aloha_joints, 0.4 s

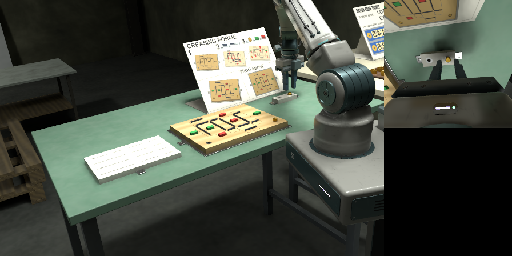R joints 76 43 -33 93 28 52 -50, -17 -551 54, 0 -1 -100, -94 -35 0, 30. Torso joints 519. Base. Camera 554 857 517, -10 -92 -38, -98 15 -10
[1.320, 0.752, -0.572, 1.621, 0.493, 0.908, -0.865, 0.27, 0.519, 0.000, 0.000, 0.000]

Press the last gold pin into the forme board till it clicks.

[1.330, 0.775, -0.557, 1.631, 0.506, 0.876, -0.876, 0.27, 0.519, 0.000, 0.000, 0.000]
